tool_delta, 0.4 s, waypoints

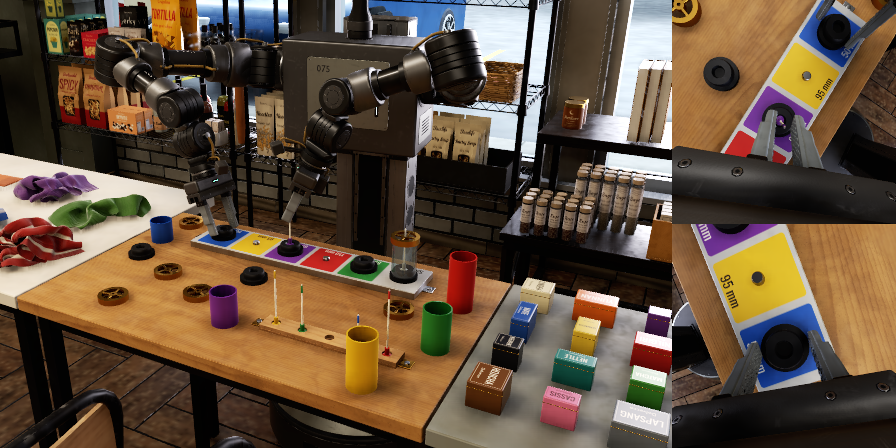R -257 627 1493, 30 93 -23, -60 -1 -80, 55. L -99 562 1412, -42 91 5, 12 0 99, 18. Base. Camera 669, 0 38 92, 100 -1 0

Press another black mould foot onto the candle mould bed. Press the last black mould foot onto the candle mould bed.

R500499498500500500501 L500500498499501500501 B500500500
